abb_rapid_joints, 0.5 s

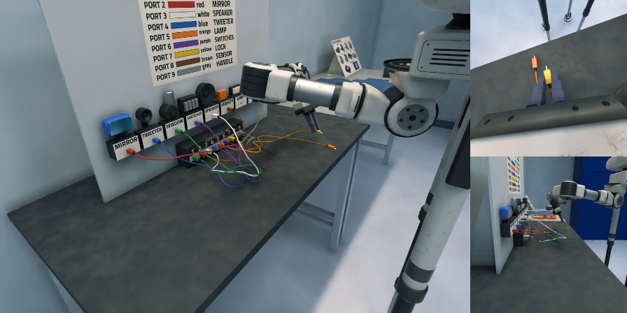R joints -25 99 96 110 -124 -88 104, 544 -222 84, -47 5 -88, 9 100 0, 12. Torso joints 645. Base. Camera 159 731 497, 57 -68 -47, -78 -62 -4
MoveAbsJ [-25.0,99.2,95.7,110.1,-124.3,-88.0,103.8], vmax, fine, tool0;
g_MoveTo 11.9;
Set_torso [645.1];
Set_base [0.0,0.0,0.0];

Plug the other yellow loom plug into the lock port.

MoveAbsJ [-34.1,104.9,94.6,113.6,-127.8,-66.3,65.4], vmax, fine, tool0;
g_MoveTo 0.0;
Set_base [-0.2,0.0,0.0];
